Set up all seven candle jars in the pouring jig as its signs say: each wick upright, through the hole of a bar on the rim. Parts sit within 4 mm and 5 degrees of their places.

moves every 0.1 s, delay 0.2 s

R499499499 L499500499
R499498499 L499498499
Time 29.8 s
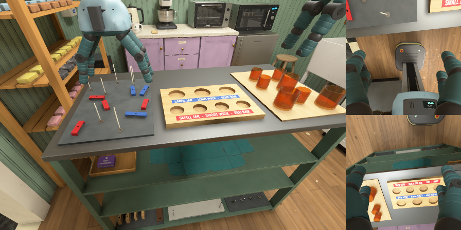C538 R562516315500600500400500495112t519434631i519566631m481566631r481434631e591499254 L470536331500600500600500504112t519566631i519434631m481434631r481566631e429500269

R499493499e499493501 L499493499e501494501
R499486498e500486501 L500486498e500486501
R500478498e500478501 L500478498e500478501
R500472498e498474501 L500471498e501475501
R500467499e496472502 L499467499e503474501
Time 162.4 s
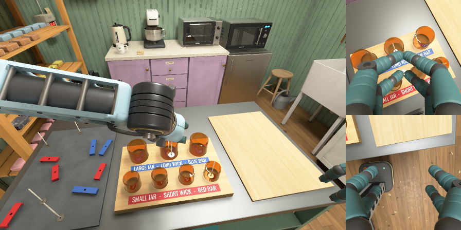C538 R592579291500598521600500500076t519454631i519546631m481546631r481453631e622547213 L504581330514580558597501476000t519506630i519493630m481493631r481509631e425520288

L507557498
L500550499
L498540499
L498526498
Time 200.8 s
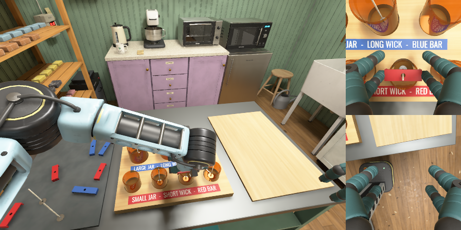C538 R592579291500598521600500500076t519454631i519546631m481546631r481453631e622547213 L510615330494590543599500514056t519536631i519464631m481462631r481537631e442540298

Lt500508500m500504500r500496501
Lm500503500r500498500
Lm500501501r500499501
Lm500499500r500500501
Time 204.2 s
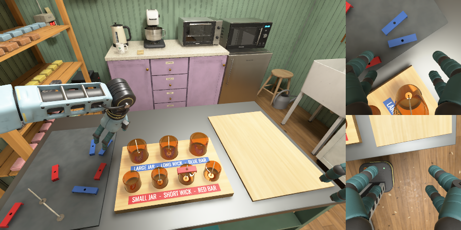C538 R592579291500598521600500500076t519454631i519546631m481546631r481453631e622547213 L437608358460590516537500593089t519553631i519447631m481447631r481553631e411542292

L475527509501488500500
L487524504501494500500
L495516501
hold
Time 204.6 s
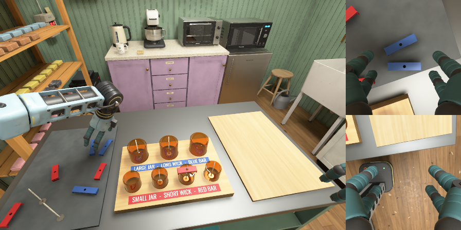C538 R592579291500598521600500500076t519454631i519546631m481546631r481453631e622547213 L424617362457590507517500599089t519553631i519447631m481447631r481553631e412548293

hold
hold
hold
hold
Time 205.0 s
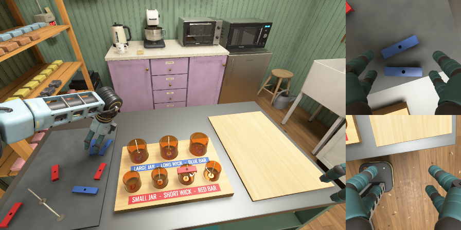C538 R592579291500598521600500500076t519454631i519546631m481546631r481453631e622547213 L424620362457590507517500599089t519553631i519447631m481447631r481553631e412549293

hold
L500500499
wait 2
L500506499
L500513499
L500518499
L499518499
L499516498
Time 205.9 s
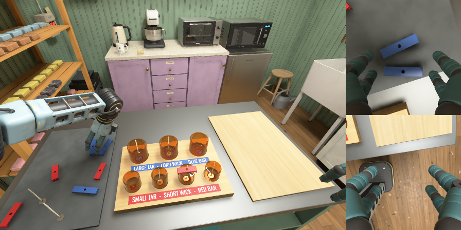C538 R592579291500598521600500500076t519454631i519546631m481546631r481453631e622547213 L424623363457590507517500599089t519553631i519447631m481447631r481553631e413551294

L499512498
L500507499
hold
hold
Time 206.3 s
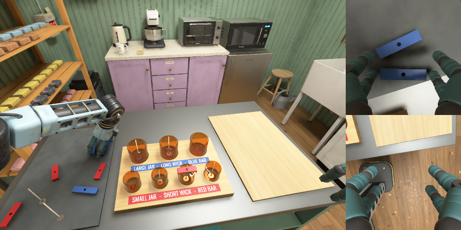C538 R592579291500598521600500500076t519454631i519546631m481546631r481453631e622547213 L424628362457590507517500599089t519553631i519447631m481447631r481553631e414553294

hold
Lt500495500i500505500m500505500r500495500
hold
Lt500495500i500505500m500505500r500495500
Lt500499500i500501500m500501500r500499500
